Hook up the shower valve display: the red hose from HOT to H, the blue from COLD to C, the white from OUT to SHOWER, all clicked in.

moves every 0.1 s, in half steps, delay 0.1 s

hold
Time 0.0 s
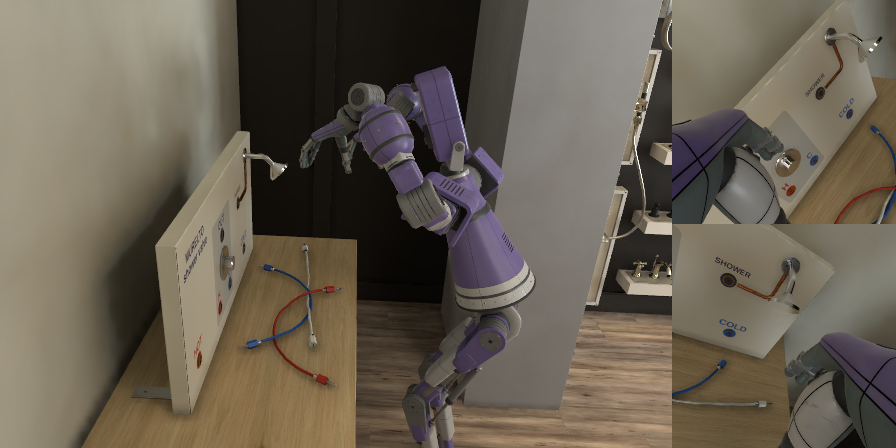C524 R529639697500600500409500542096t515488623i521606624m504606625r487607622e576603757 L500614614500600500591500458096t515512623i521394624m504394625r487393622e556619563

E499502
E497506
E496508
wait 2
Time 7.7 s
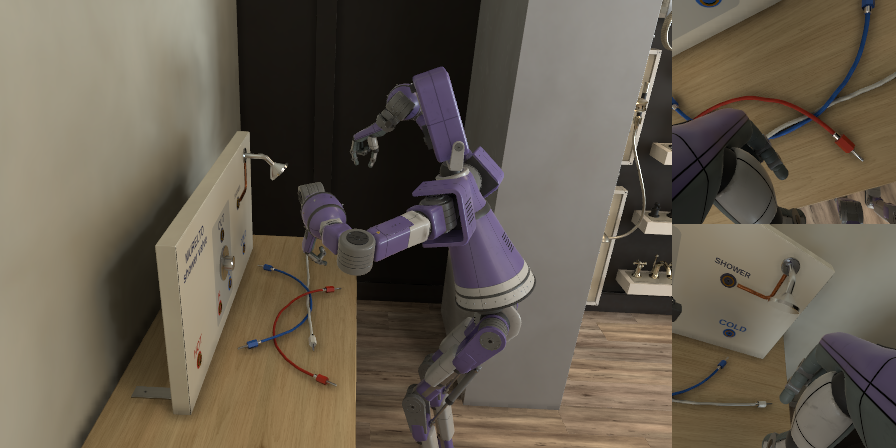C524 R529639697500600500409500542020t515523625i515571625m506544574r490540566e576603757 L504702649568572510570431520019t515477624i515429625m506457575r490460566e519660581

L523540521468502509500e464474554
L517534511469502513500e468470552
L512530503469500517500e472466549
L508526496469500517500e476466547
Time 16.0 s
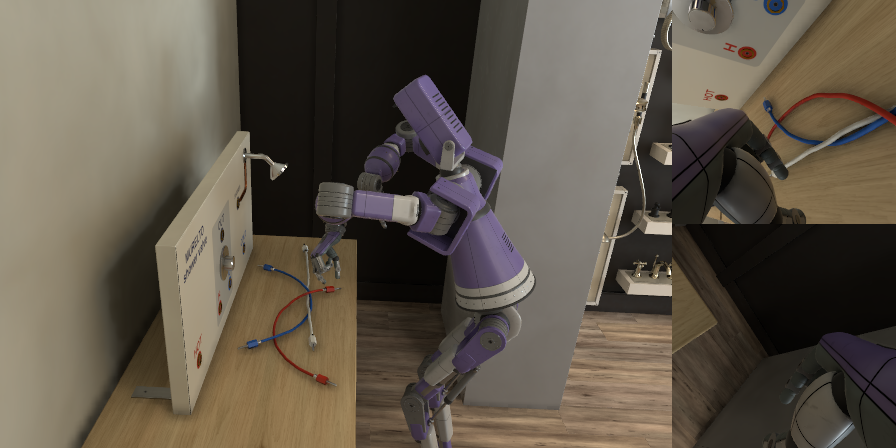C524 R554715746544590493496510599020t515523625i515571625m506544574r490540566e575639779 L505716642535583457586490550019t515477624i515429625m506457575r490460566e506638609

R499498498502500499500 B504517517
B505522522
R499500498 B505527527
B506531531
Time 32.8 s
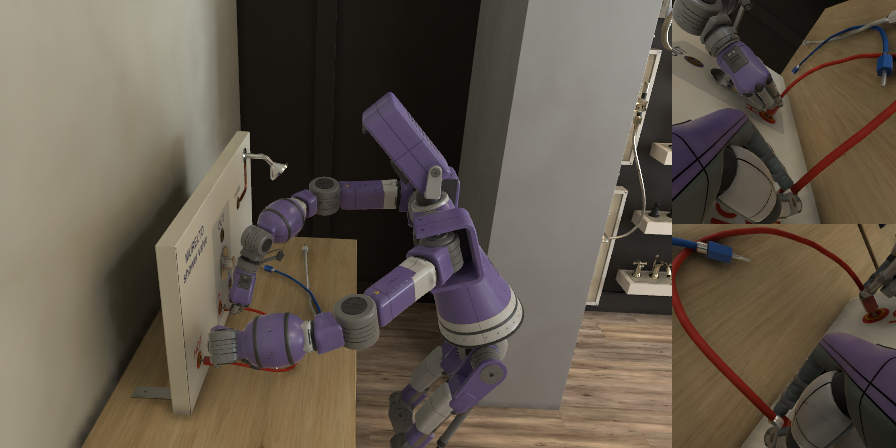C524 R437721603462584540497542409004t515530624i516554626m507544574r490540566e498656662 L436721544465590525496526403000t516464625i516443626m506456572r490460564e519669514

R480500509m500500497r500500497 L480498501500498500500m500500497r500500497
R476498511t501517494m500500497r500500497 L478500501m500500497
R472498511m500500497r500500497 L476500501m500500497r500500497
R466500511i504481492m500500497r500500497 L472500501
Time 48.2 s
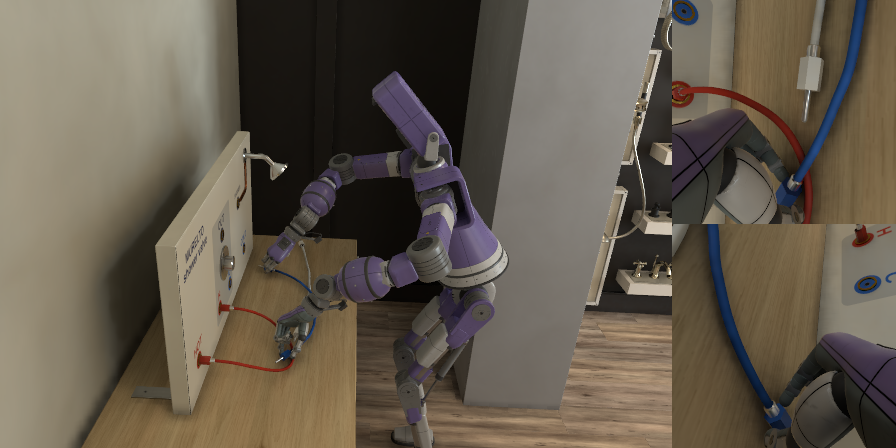C524 R452741700454583531456510411013t515527624i515568625m507544574r490540566e514670769 L476740578481580443579478443013t515473624i515433625m506457574r490460566e566660573

R500504500500500500500t500504500i500496500 L500502500500500498500t500497500i500504500
Rt500504500i500496500 Lt500497500i500504500
Rt500499500i500495500 Lt500497500i500505500
Rt500501500i500498500 Lt500497500i500505500
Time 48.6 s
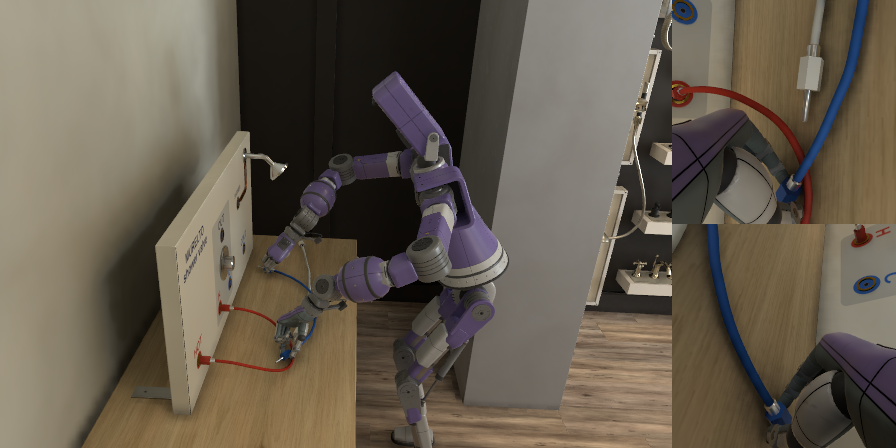C524 R451741700454583531456509411009t515531625i515565626m507544574r490540566e514671769 L476740578482580443579477443009t515470624i515437626m506457574r490460566e566660573

R500502502t502515495i503485495m500500498r500500499 L500498500t500494499i501507498
R500492504t504529488i505472488m500500497r500500497 L500488500t502479493i504520492m500500497r500499498
R502478502t505538481i507464481 L500476500t504466484i507532483r500500497
R500458500t504533484i505468484m500500497r500500497 L500458500t504463482i506533482m500500497
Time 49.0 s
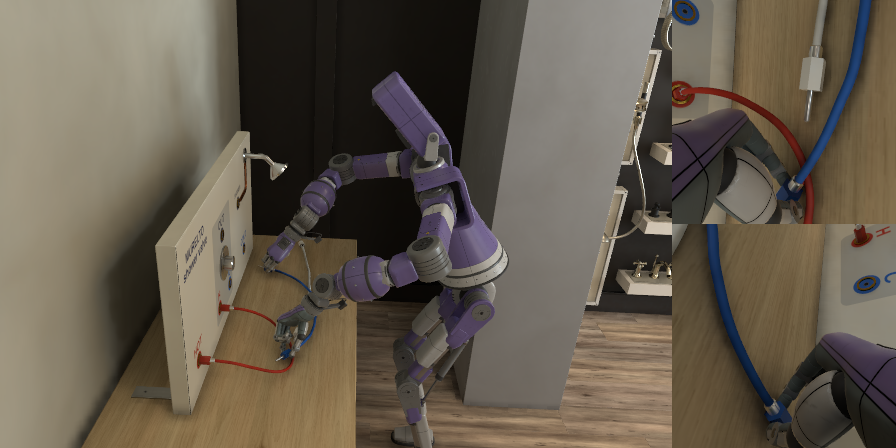C524 R452740700454583531456510411005t515533624i518562625m507544572r490541564e514670769 L476739578482580443579477442006t515469624i517440625m506456573r490460565e567660573

R500446500t502524490i502475489m500500497r500500497 L502448500t504463482i506534481m500500497r500500497
R500442500t502516495i502483494m500500497e498460508 L500442502m500500497r500500497
R500444500t502515495i501484494m500500497r500500497e498460508 L500446500m500500497
R500464500m500500497r500501497e498474504 L498466500m500500497r500500497
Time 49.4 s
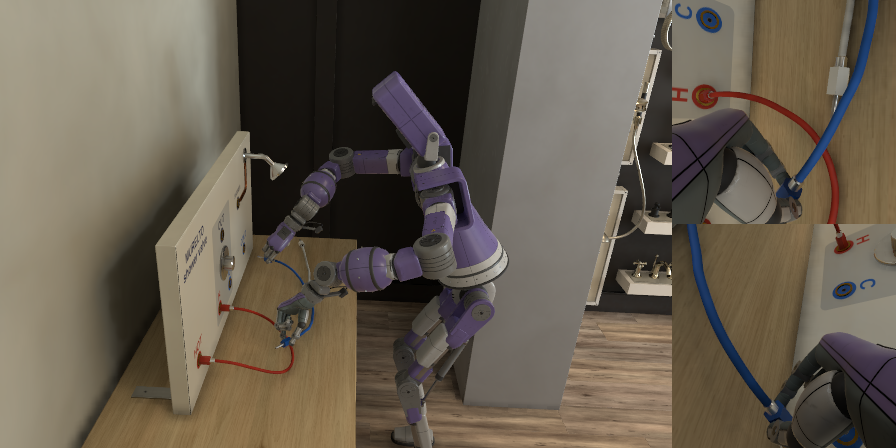C524 R452729700454583531456510411005t515533624i518562625m507544569r490541561e514664771 L476728579481580443579477442004t515468624i516440625m506456569r490460561e570658572

Rm500500497 L500490500
Ri502485495m500500497r500501497 Lm500500497r500499497
hold
Rm500501497r500501498 Lm500500497r500499498
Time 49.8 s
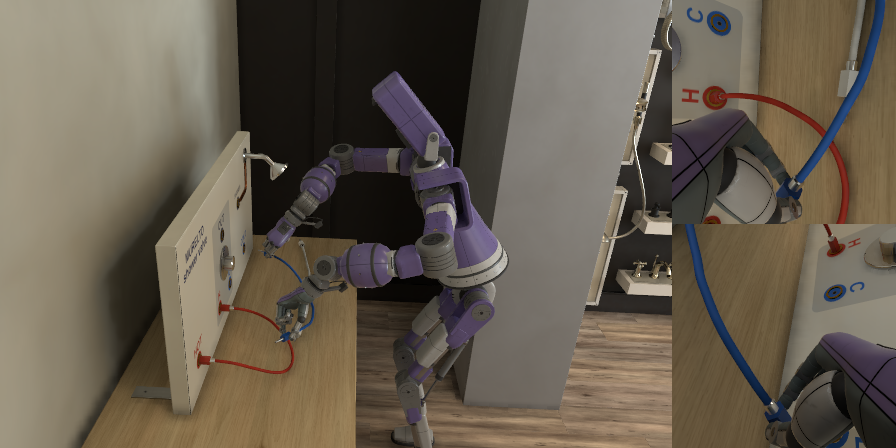C524 R452726700454583531456510411005t516533624i515562625m507544565r490542557e514661771 L476725579482580443579477443004t515468624i516440625m506456566r490459558e571657572

hold
R502496498 L500496502500502500500
R506478494498496500500 L493476516502508498500t505464482m500499498r500499499
R514454487496492498500 L485454535502516498500
R517434485494488498500 L478436557502526496500
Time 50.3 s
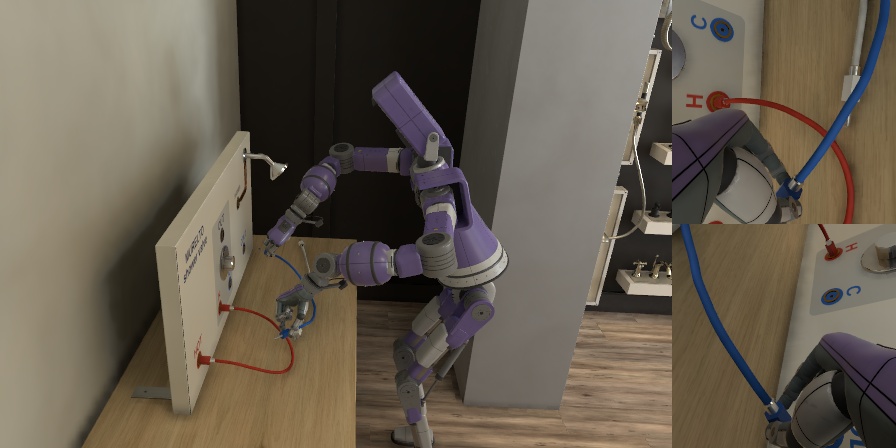C524 R452723699454583530458509410006t516533624i515562625m507545563r490543556e514660772 L475722581480581444576477440005t515468624i516440625m506455563r490458556e571657572

R521428485490486498500 L475430571502532492500
R520434493486484499500e513464534 L471436583500536488500e454490510
R516448505482484497500 L469452589498538488500
R513472514480482497500t501519494i503483494r500501500 L469472593496538488500
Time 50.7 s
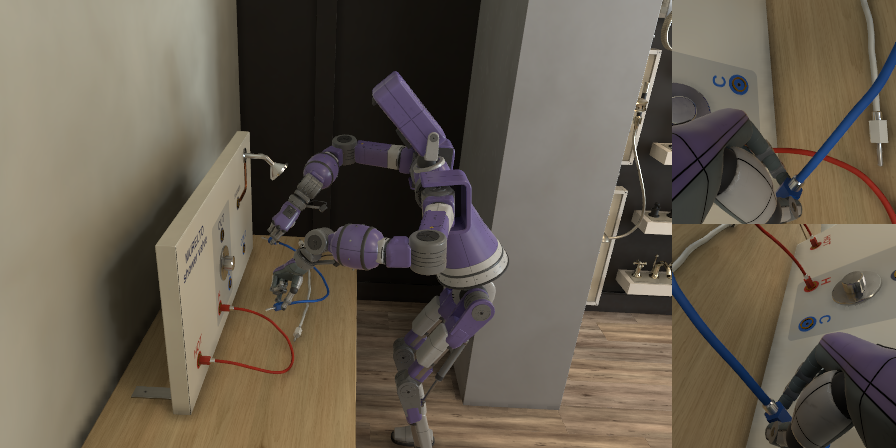C524 R456711696452585521466504406006t516533624i515562625m507545563r490543556e515653776 L471710593473582449562474426005t515468624i516440625m506455562r490458556e565656573

R509492516478480499500t502522492i504479492 L471494593493536486500
R507506518476478499500t502526489i504476490 L470506597491536486500
R503514518478478497500t503529487i504472488 L470516597492536488500
R493532516480480497500t504533485i505469485 L465534593492536490500
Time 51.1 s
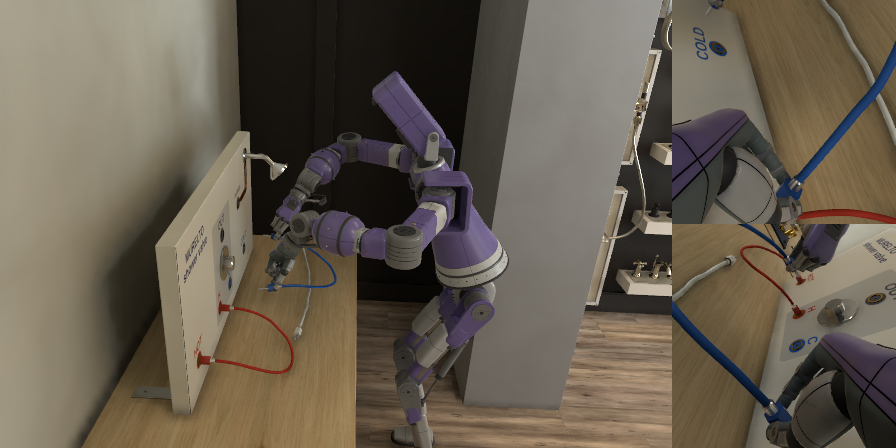C524 R458708699452588498481487403005t515533624i516562625m507545563r490543556e520654786 L463708616467582454534465413005t515468624i516440625m506455562r490458556e550655578

R480546511482480497500t505535482i506466482 L457548586494536490500e422510551
R462554507486480497500 L445558580494536490500
R450548502488480496500t506535482 L433550571496532494500
R446536498492484496500 L434538554498526496500
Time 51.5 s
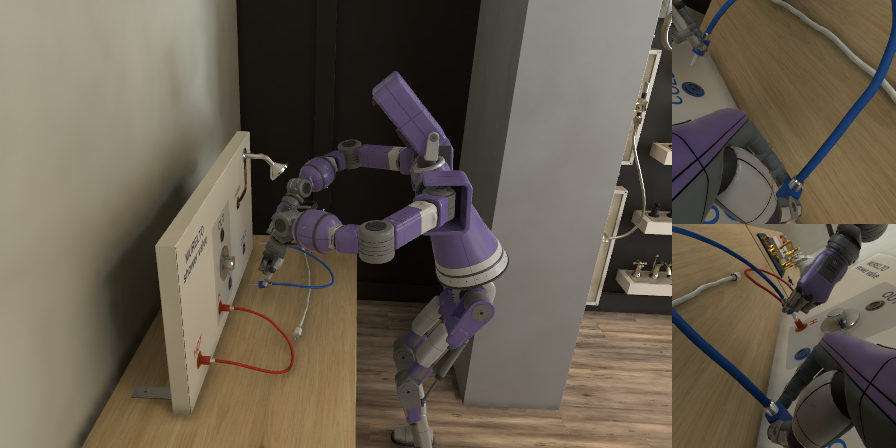C524 R453717701456588482494477403004t514534624i516562625m507545563r490543556e521661788 L454717633461582459509459409005t515468624i516440625m506455562r490458556e534657589

R450518496496490498500 L439518534500518498500
R470504495498494500500 L465506515500510498500
R490502496500498500500
L500500500
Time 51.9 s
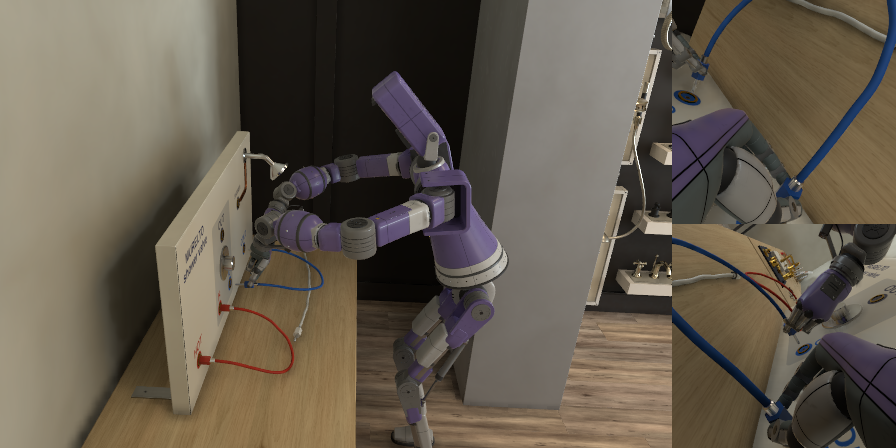C524 R445721700459588476501474404004t514534624i516562625m507545563r490543556e519673780 L443722640459583463497458409005t515468624i516440625m506455562r490458556e523661601

Rt506532485i506469485 L500498500
Rt505525490i504476490m500501499r500500499
Rt504517494i502484494
R496500500500506500500t503516495i502485495 L498500500500500504500
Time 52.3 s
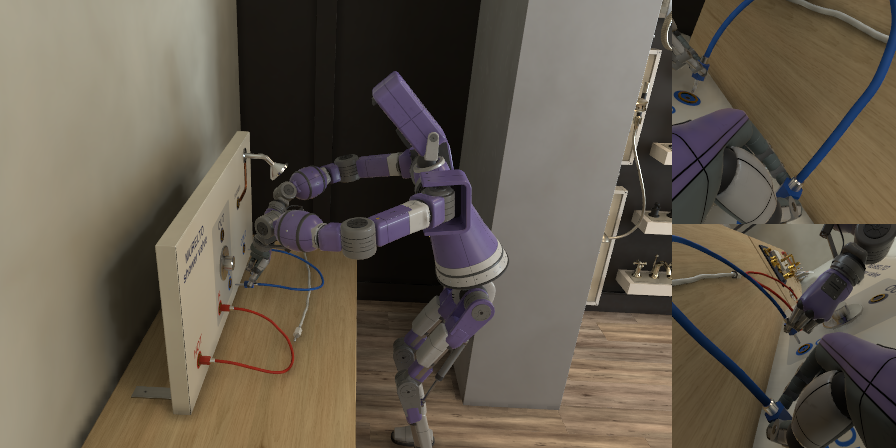C524 R445721700459588476500474403005t515533624i515562625m507545562r490543555e519673779 L443721640459583463497458409005t515468624i516440625m506455562r490458556e523661601

R494498500500512500500 L494500500500502506500
R494498500500514502500m500499501 L492500500500502508500
R494500502500512502500 L490500500500502508500
R488500502500508500500e496488496 L486500501
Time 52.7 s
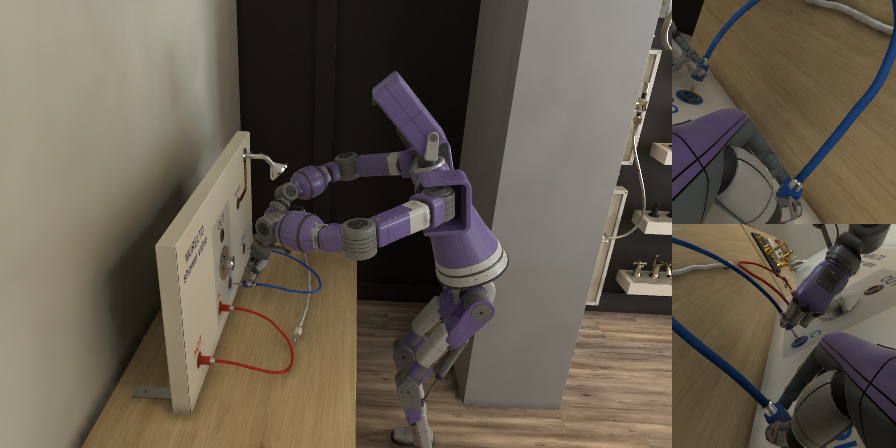C524 R444721700456587479493474404006t516532624i515562625m507545562r490543555e519671780 L442721640454581463498458409005t515468624i516440625m506455562r490458556e523661600

R482500501e494494488 L482500501
R480500501 L478500501
R482502501t503519493i503484494r500500501 L480502501
R482498503t503523491i503480492 L482500499
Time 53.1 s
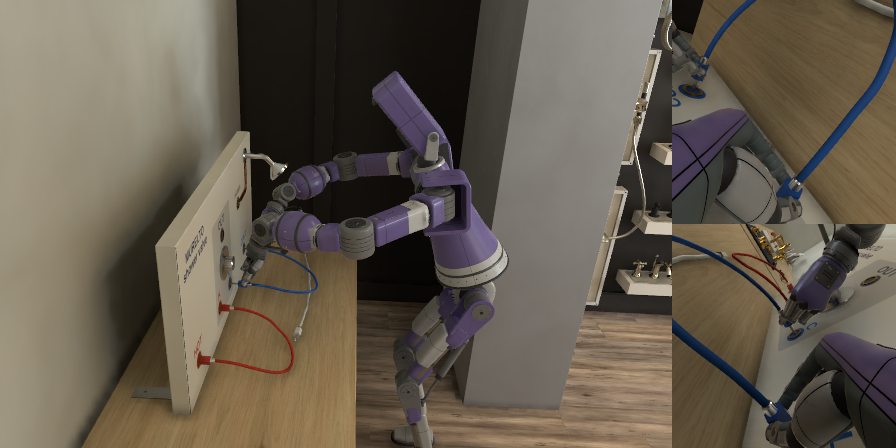C524 R441721700456588480491474404006t515532624i515562625m507545562r490543555e518670778 L439721640454581464498458409005t515468624i516440625m506455562r490458556e522662602

R484500505t504527489i504477490 L486500499
R488500502t505530486i505473488 L488500498
R486500503t505533484i506470486 L486498499
R482500503t506536481i507468483 L482500499
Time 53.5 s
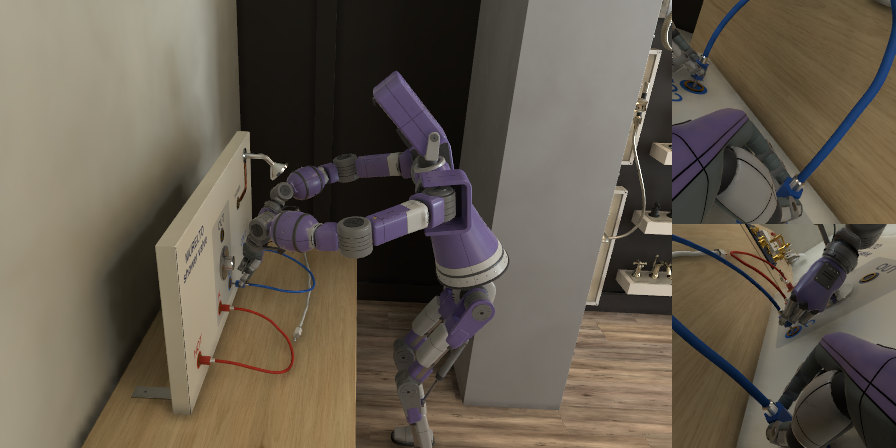C524 R438721700456588480491474404005t516533624i516561625m507545562r490543556e517672776 L436721640454581464498458409005t516467624i516440625m506455562r490458556e520662605

R480500505i506467483 L480500499
Rt505535482 L482500499
R490502502
hold
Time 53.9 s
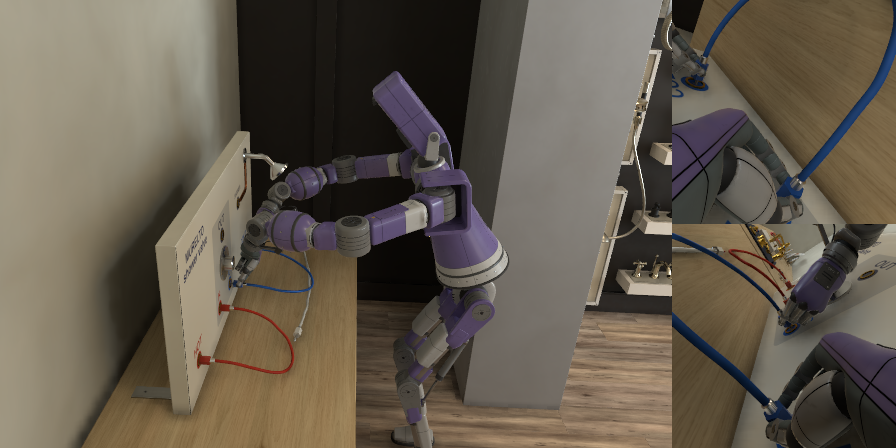C524 R437721700456588480492474404004t516534624i516561625m507545563r490543556e517672774 L434721640454581464498458409005t517467624i517440625m506455562r490458556e519662606

hold
hold
hold
hold
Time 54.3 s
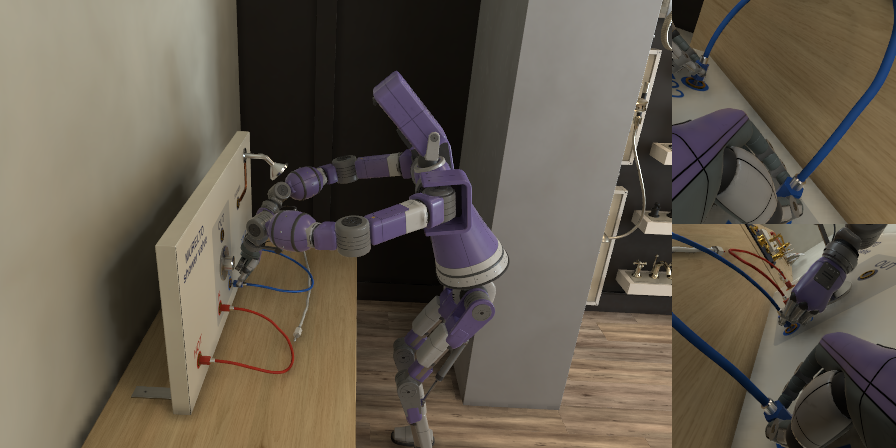C524 R437721700456588480491474404004t516534624i516561625m507545563r490543556e517672774 L434721640454581464498458409005t517467624i517440625m506455562r490458556e519662606

hold
R496500500t502519493i502482493 L496498498t502480493i503518493
R500500496t499500500i500499500 L500498498t501500500i500501500
R502500496t500499500i500501500 L502498498t500501500i499499500
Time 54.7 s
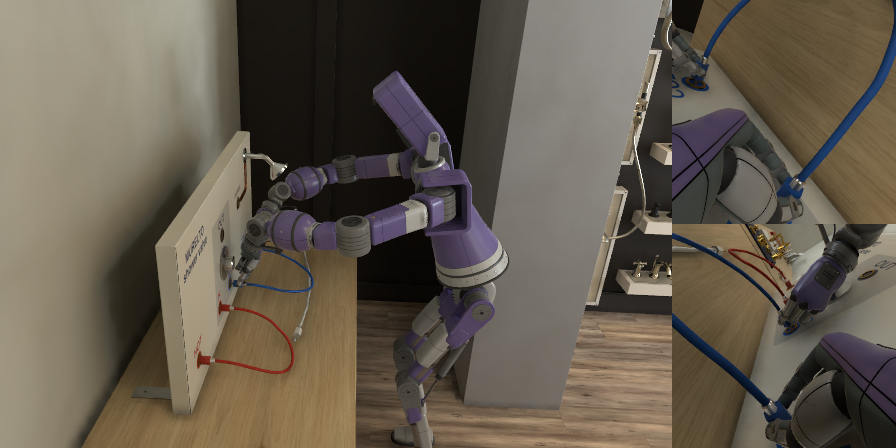C524 R437721700456588480491474404005t516534624i516562625m507545563r490543556e517672774 L434721640454581464498458409005t517468624i517440625m506455562r490458556e519662606

R504500500t501499500i501502500 L506500498t500502500i499499500
R514500499500498502500t500500499i500502500 L514500499t500502499i500499499
R524500499500494502500t500499499i500502500 L524500499t500502500i500499500
R524500499500492502500t500499499i500502500 L524500497500502498500t500503500i500498500e511490482
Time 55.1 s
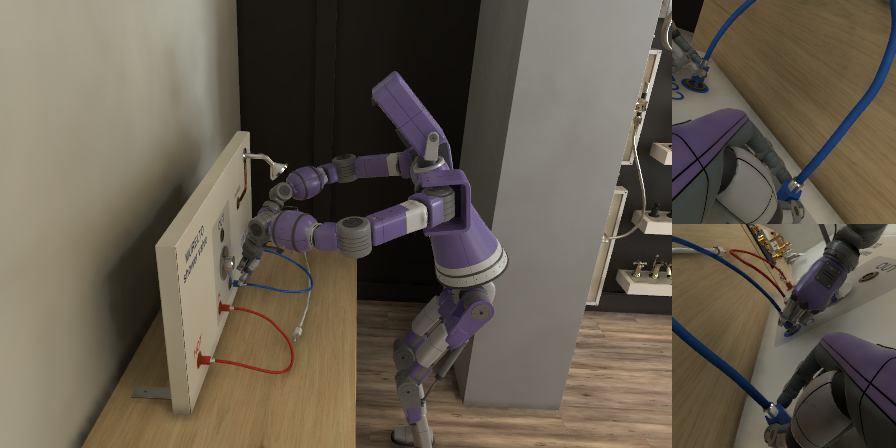C524 R438721700455587480492474404009t516530624i516564625m507545563r490543556e517672776 L436721640453581464498458409009t517470624i517437625m506455562r490458556e520662605

R518500499500492502500t499499500i499500500m499499512r500497510 L518500497t498499501i498498500m500501512r500502510
Rt499498501i499498501 Lt499496501
R500500500t499497501 L500500500m500501510
Ri500496500 Lt500495500
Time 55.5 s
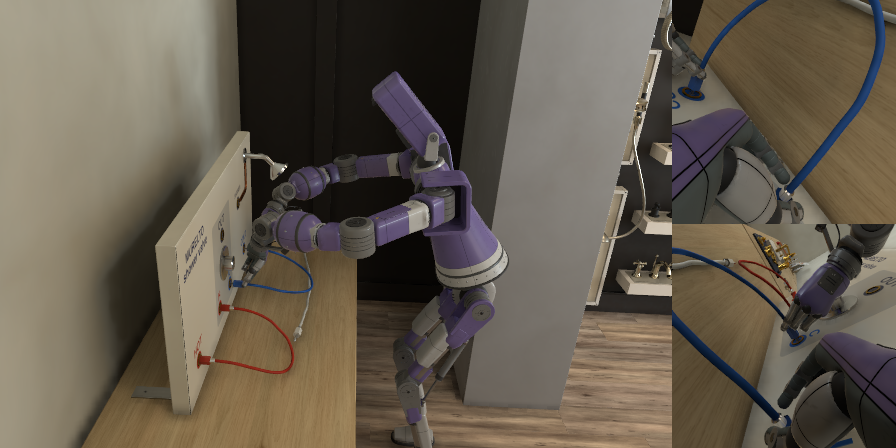C524 R441721700455587478497474404010t515529624i516565625m506543571r490541563e518672778 L439721640454581464497458409010t515471625i515434625m506457571r490460563e522661602

R498502500t500499500i500493500 Lt499494499
hold
Ri500494500 L498500500t500495500
R496498500i501493499 L494500502
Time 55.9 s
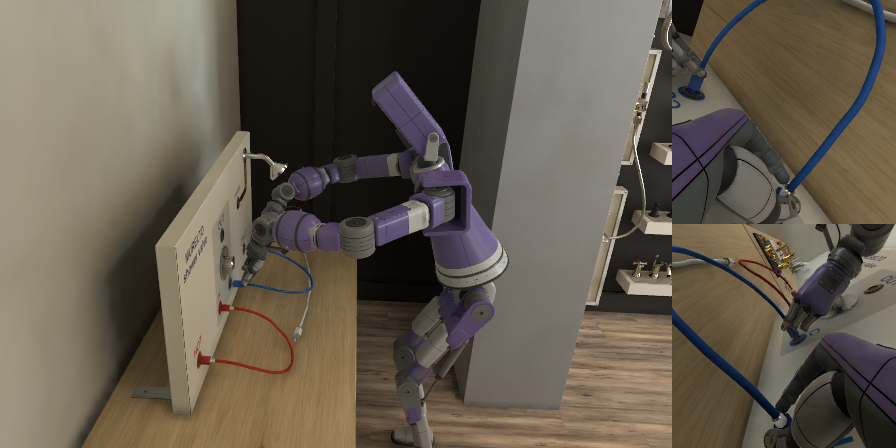C524 R441721700455587478496474403009t515527624i516559626m506544574r490540566e518673778 L439721640454581464497458409004t515464624i515434625m506457574r490460566e522661602

R492498502i501493499 L490498502t501497499i501504499
R488498504t500505499i501494498m500500499 L488498502t501491496i502512497m500500498r500500498
R484500507t501512497i502489495m500500497r500500498 L486498501t500484492i503518494m500500497r500500497
R482500509t502518495i503483492r500500497 L484498501t499483493i502517494m500500497
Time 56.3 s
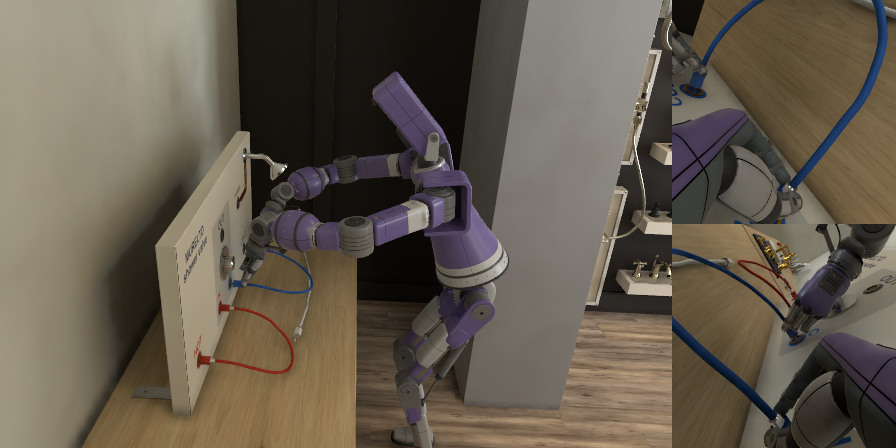C524 R440721699456587478497474403007t515528624i516554626m506544574r490540566e518673777 L438721640454581464497458409001t518462624i516436625m506457574r490460565e521661603

R478498511t501518494i503481491m500500497 L482498501m500500497r500500497
R474498511t500516495m500500497r500500497 L478498501i502516495m500500497r500500497
R470498511m500500497r500500497 L474498499m500500497
R468500509m500500497 L470498499m500500497r500500497
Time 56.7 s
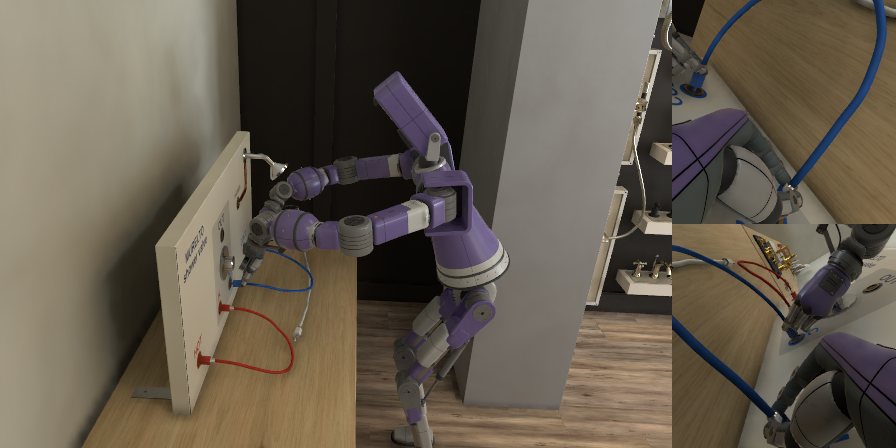C524 R439721700457587478497474403001t519532623i520554625m506544570r490541562e517674775 L437721640455582464496458409000t519461623i516438624m507457569r490460561e520661605

R466500509t498516495m500500497r500500497 L468500499
R462502509 L464500499m500500497r500499497
R460502511m500500497r500501497 L464500499
Lt492484494i502518494m500500497r500499498
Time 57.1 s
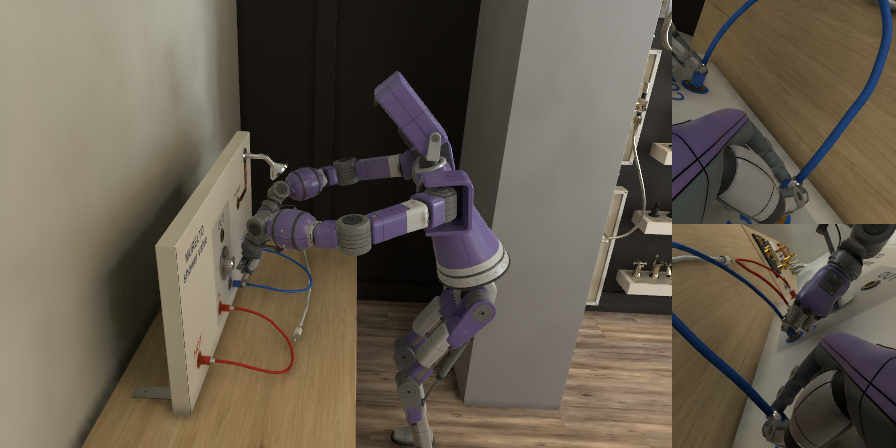C524 R438720700457587478497474403001t520533623i520554625m506544567r490541559e517674773 L435721640455582464496458409000t525461623i516436625m507457566r490459558e518662607

Rm501500497r500501498
hold
Lt490484494m500499499r500499499
Rm500501499r500501499 L484502501
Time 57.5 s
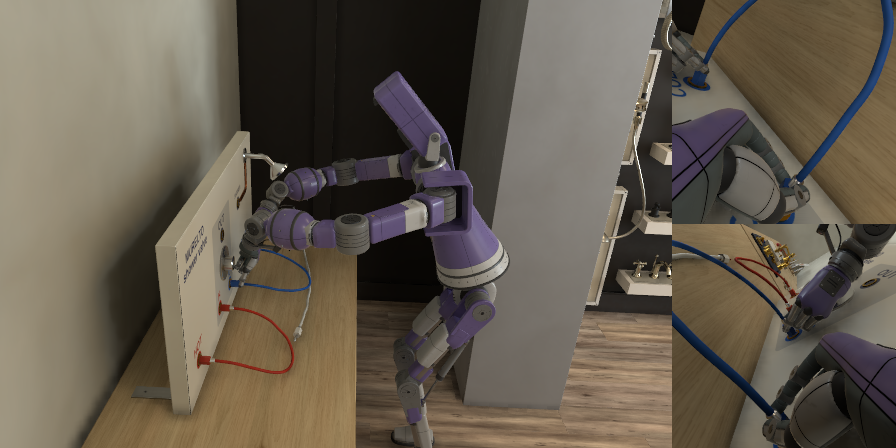C524 R436720700457587477497474404001t520533623i520554625m507544563r490542556e516674772 L434721640455582464497458409000t527461623i515436625m507457564r490458556e517662608

hold
hold
hold
hold
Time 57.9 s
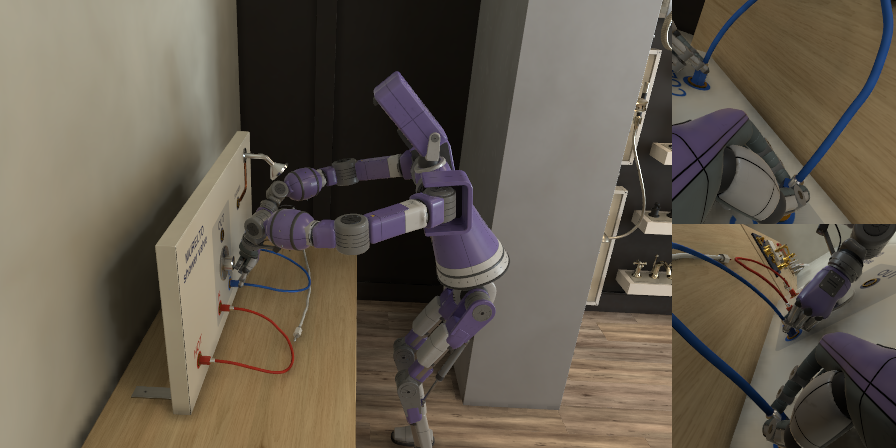C524 R436720700457587478497474404001t520533623i520554625m507545563r490543556e516674772 L434721640454581464497458409000t527461623i515436625m507456563r490457556e517662608

hold
R490502510e502490510 L488500500t495492497i501509497
R502502510 L492500500t501500500i500501500
R502502508t498516495i500479491 L496500500t500501500i500499500
L504502500t499502500i500499500
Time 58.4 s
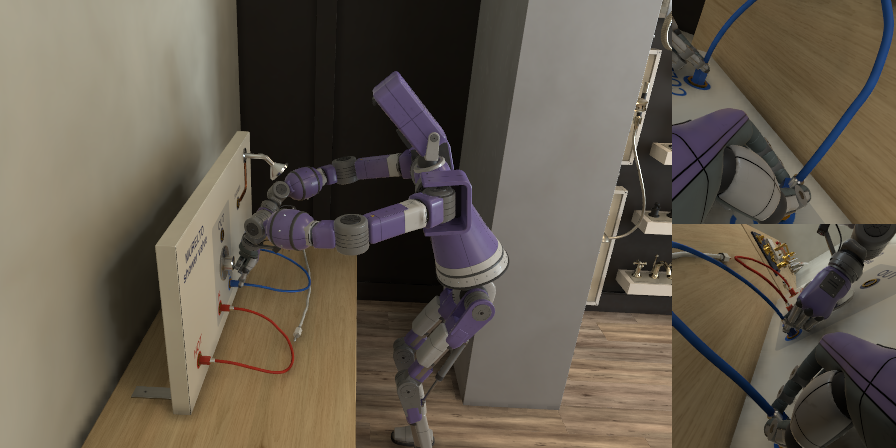C524 R437720700456587478497474404001t518534623i520555626m507545563r490543556e517673774 L433721640454581464497458409001t528461623i515436625m507456563r490457556e518661608

L516502499t498502500i500498500
R496498508i503476490 L528502499t498502500i500497500
R496498508 L530500499t495511501i500494500m500501504r500501504
L526500499t492511501i500496500m500500506r500501505
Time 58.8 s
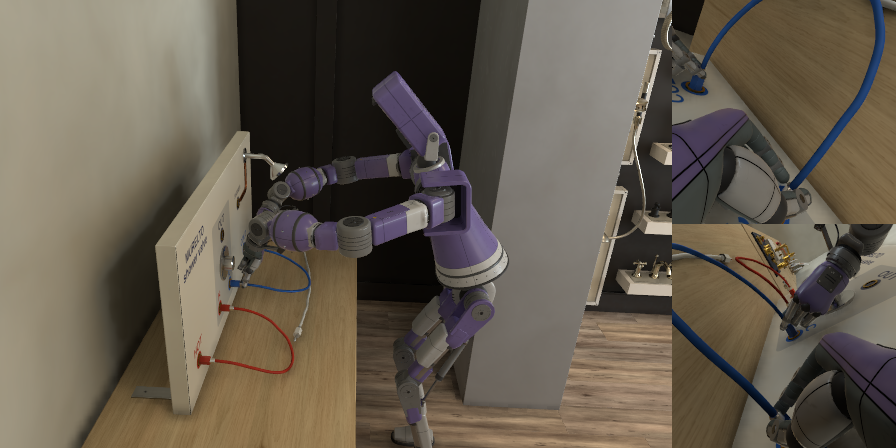C524 R437721700456587478497474404001t516535623i517556626m507545563r490543556e517673775 L437721640454581464497458409005t527465623i515433625m507456563r490457556e520661604

Rt501517494i504476490 L514500501t491509501i500499500m500500506r500501506
Lt493504500m500500506r500501506
L500500502t495502500i500501500m500500505r500501505
Lm500501504
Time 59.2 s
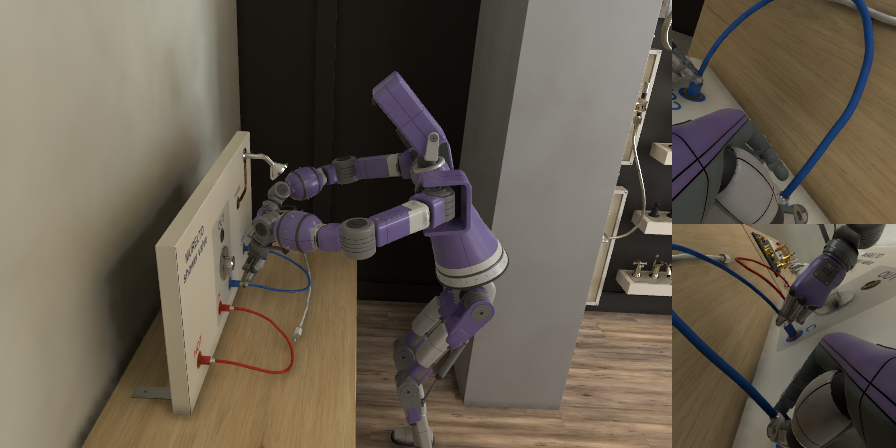C524 R438721700456587478497474404001t515535623i516555626m507545563r490543556e517673775 L440721640454581464497458409017t517475624i515430625m507456571r490459563e522661601

Lt498498500i500502500m499500503r500500502
L498502502r500500501
Lt500491498i501508498m500499499r500500499
Lt500501500i500501500m500499500r500501500
L502500502t501494499i501506499m500500499r500500499
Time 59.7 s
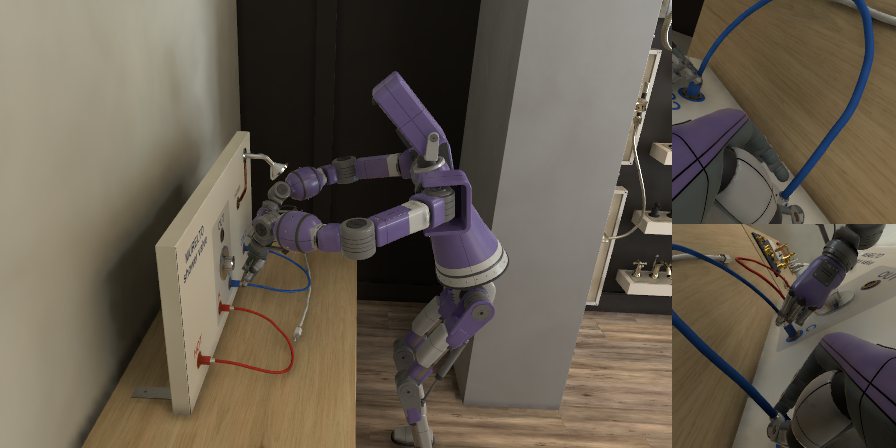C524 R438721700456587478497474404001t515535623i516555626m507545563r490543556e517673775 L440721640454581464497458409013t515472624i515433625m506457574r490459566e522661602

Lt500503501i499498501m500500501r500500501
L498500502t500497500i500503500
L488500500t501490498i501510498m500500498r500500498
L480502503500502500500t500500501i500501501m500500501r500500501
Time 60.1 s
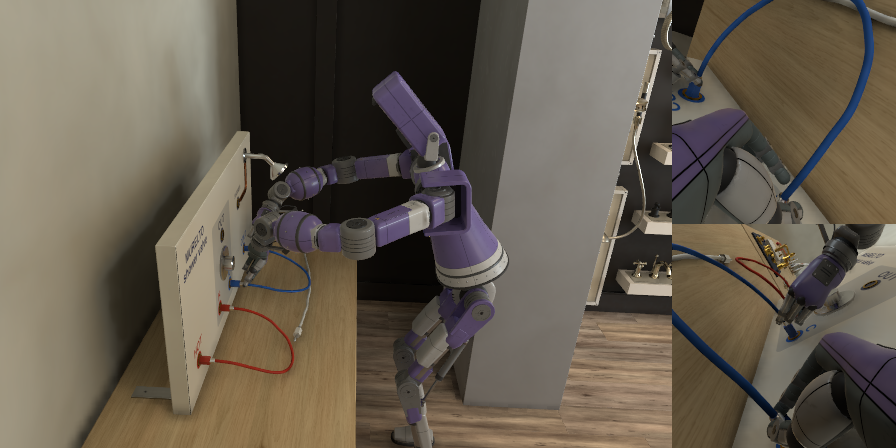C524 R438721700456587478497474404001t515535623i516555626m507545563r490543556e517673775 L440721640454581464497458409010t515471624i515435625m506456574r490460566e522661601

L482502503t500499501i500502501m500500501r500500501
L490500500t499505501i499496501
Lt500493499i500507498m500500499r500500499
Lt501485496i502515495m500500497r500500497
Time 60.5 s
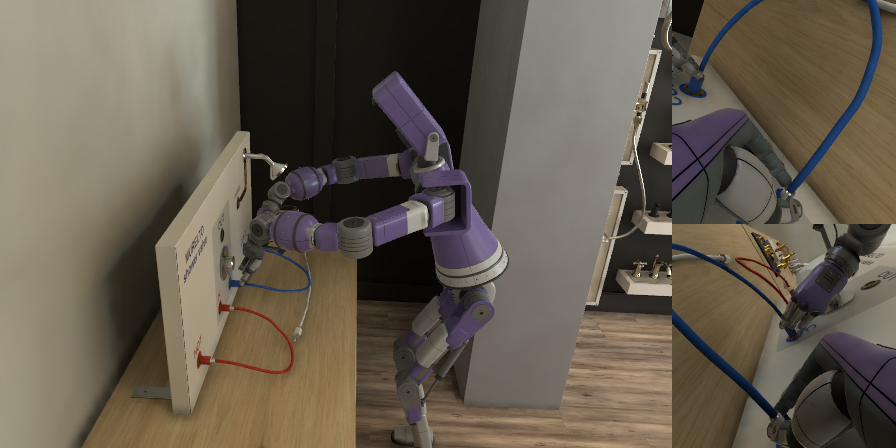C524 R438721700456587478497474404000t515535623i516555626m507545563r490543556e517673775 L437721640453581464496458409006t515468624i516438626m506457574r490460566e520662604

Lt500496500i500503500m500500501r499500500
L498500500m500500501r500500501
L494500500t501492497i502508497m500500499r500500499
L490500502t502484494i503516494m500500497r500500497
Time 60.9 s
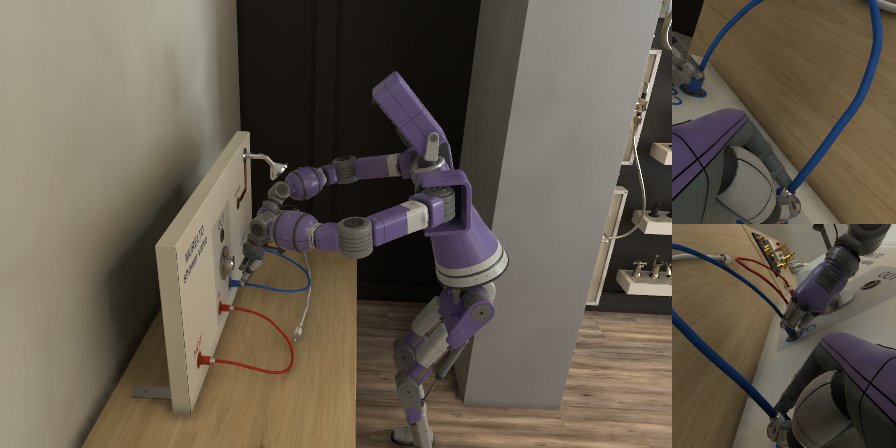C524 R438721700456587478497474404000t515535623i516555626m507545563r490543556e517673775 L437721640453581464496458409001t515465624i516440625m506457574r490460565e520662604

L486498503t501482493i503518493m500500497
L484498503m500500497r500500497
L480496501m500500497r500500497
L476496501m500500497
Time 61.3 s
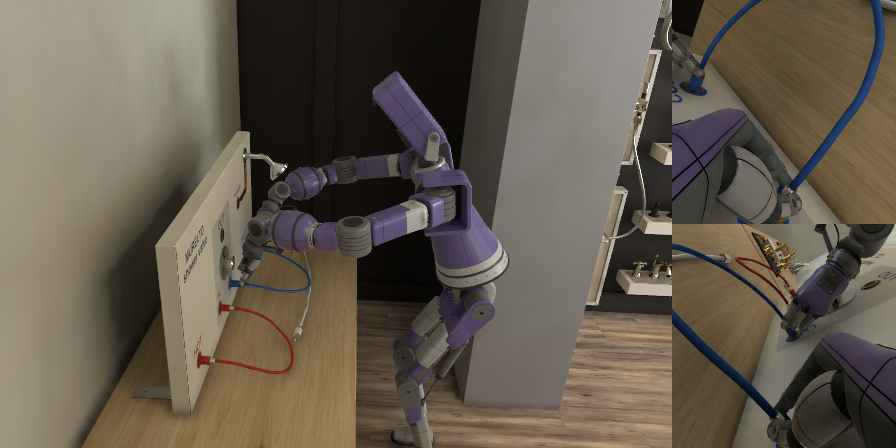C524 R438721700456587478497474404000t515535623i516555626m507545563r490543556e517673774 L436721640454581464496458409000t517463623i517442625m506456571r490460562e519662605

L476496501m500500497r500499497
L474496501
Lt499483494m500500497r500499497
hold
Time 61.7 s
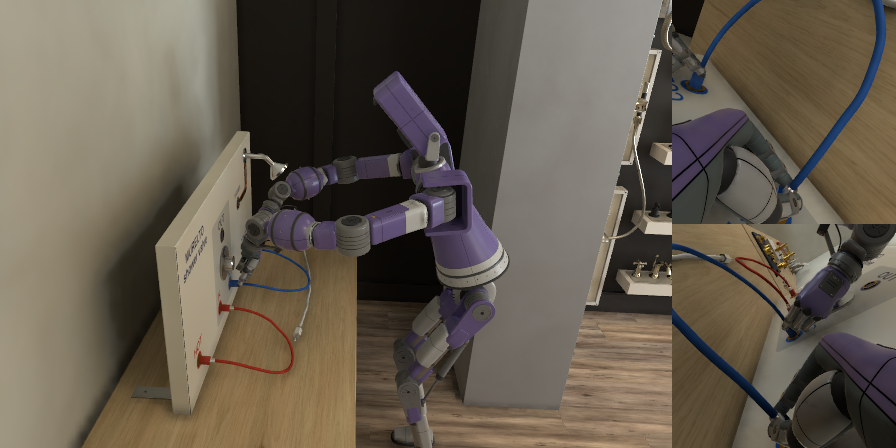C524 R438720700455587478497474404000t515535623i516556627m507545563r490543556e517673774 L435721640455582464495458409000t518463623i517442625m507456567r490459559e518662607

Rt502517494i505474489 Lt499483494m500500497r500499498
hold
L478498499
R498502506 L492498500m500499499r500499499
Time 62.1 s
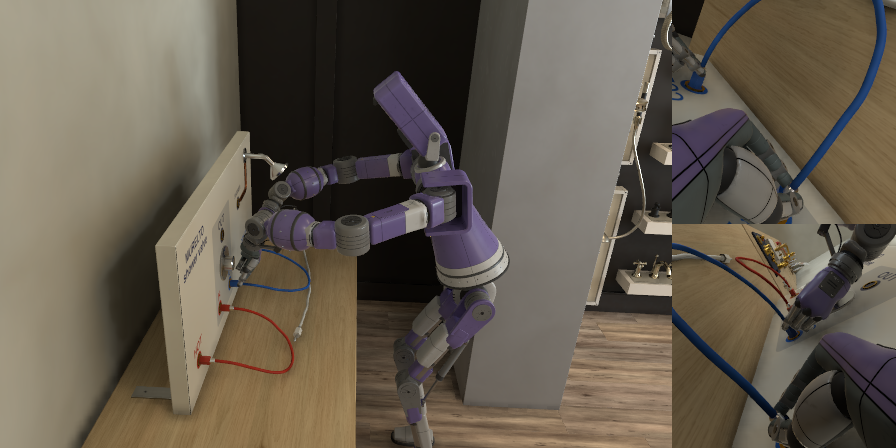C524 R438720700455587478497474404000t515536623i516556627m507545563r490543556e517673774 L435721640455582464495458409000t519463624i517442625m507456564r490458556e518662608

R504502506 L508498500e513490479
R508502506 L514498499
R512502506 L514498499
L512498502
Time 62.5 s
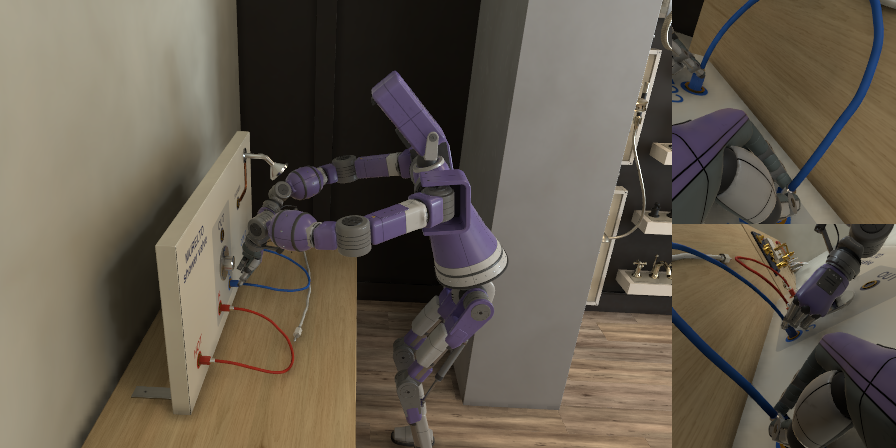C524 R438720700455587478497474404000t514536623i516556627m507545563r490543556e517672776 L436721640453581464496458409000t516463623i516441625m507455563r490457555e520661605

R510500506i505474489 Li503518493
R508500506t503508497i503482493m500499502r500500502 L508498502t502490496i502511495m500500502r500501502
R510496506t502496500i501500498m500500505r500498506 L510494504t501504500i500498499m500500504r500503506
R522480509t502487501i500512498m500499509r500499507 L522480509t501513501i499489500m500502508r500501507
R537462517t502485502i500514498m500499506r500500507 L534464513500498500500t501515501i499487501m500501509r500500507
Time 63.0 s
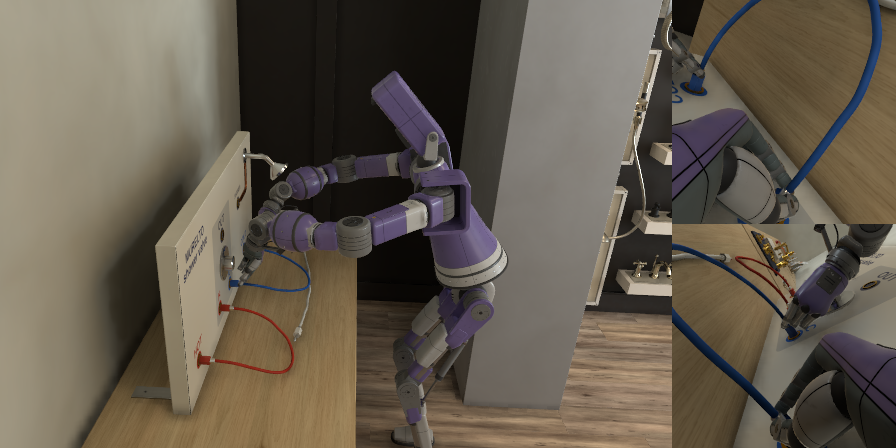C524 R438721700455587478496474404000t513537623i516558627m507544564r490543557e518672777 L436721640453581464497458409000t514463623i516441625m507455564r490458556e520661604

R543456526504510496500i499514499m499500503r500499505 L542458508502492500500r500501506
R543464532506520490500t500495501i499506500m499500502 L546466498504484500500t500505500i500496500r500501504
R537476533507526486500m500500504r500499502 L542476486506474502500m499500502
R533486533509530486500e509416524 L537486481508466504500i500501500
